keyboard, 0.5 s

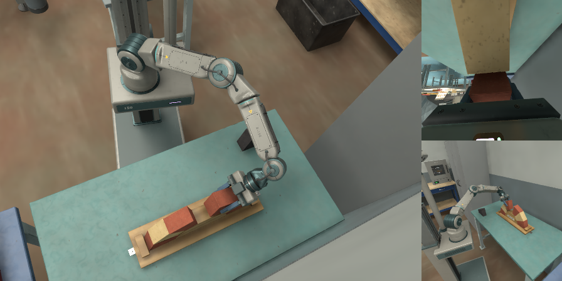R 146 1044 272, -72 60 -35, 44 0 -90, 55. Base. Camera 1234, 10 90 43, 99 -11 0

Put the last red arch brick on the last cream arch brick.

> d2 f19 w3 x12
